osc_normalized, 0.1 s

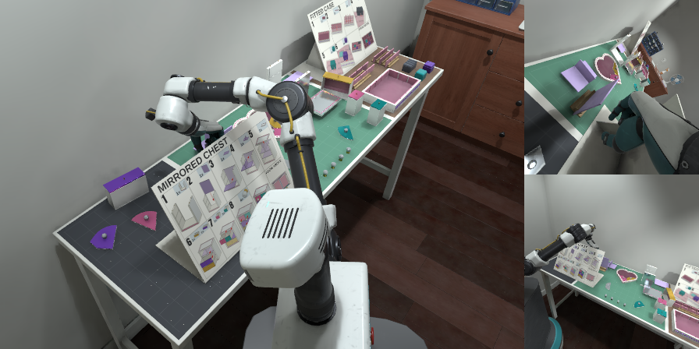R 385 -537 151, -22 9 -97, -36 -93 0, 13, tips 15 27 124, 15 67 125, 6 43 74, -10 41 66, -21 39 60. Base. Camera 116 385 997, 9 -71 -70, -99 -15 3

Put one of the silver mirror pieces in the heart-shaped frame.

[-0.002, -0.002, 0.000, 0.000, 0.000, 0.000, 0.73, 0.000, 0.000, 0.000, 0.000, 0.000, 0.000, 0.000, 0.000, 0.000, 0.000, 0.000, 0.000, 0.000, 0.000, 0.000, 0.038, 0.067, 0.000]
